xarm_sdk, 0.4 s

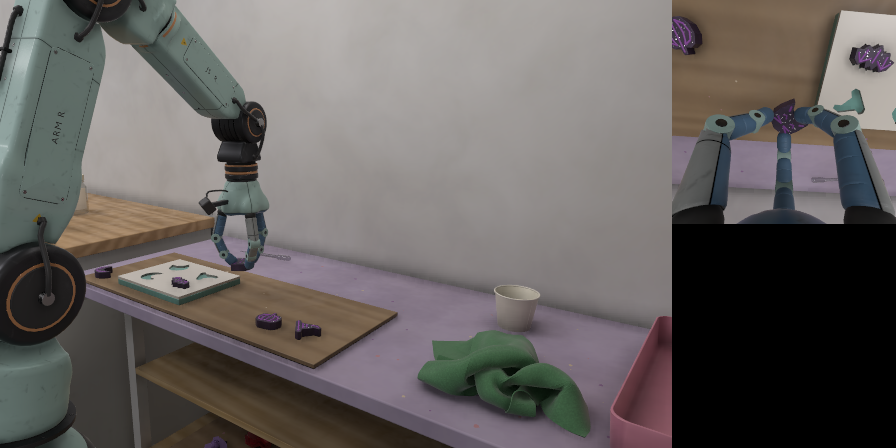R 364 74 80, 1 -1 -100, 33 94 -1, 28, tips 0 -22 146, 19 11 146, -18 11 146. Camera -215 -677 357, 72 65 -22, 67 -74 1
arm.set_servo_cartesian([363.8, 73.9, 79.6, -179.4, 0.8, 160.8])
arm.set_gripper_position(167)
arm.move_thumb(0.0, -22.1, 146.0)
arm.move_index(19.2, 11.2, 146.0)
arm.move_middle(-18.5, 10.9, 145.9)

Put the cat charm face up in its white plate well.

arm.set_servo_cartesian([351.4, 145.5, 79.5, -180.3, 0.3, 128.1])
arm.set_gripper_position(79)
arm.move_thumb(0.0, -14.9, 142.6)
arm.move_index(9.1, 5.5, 141.4)
arm.move_middle(-7.9, 5.0, 140.8)
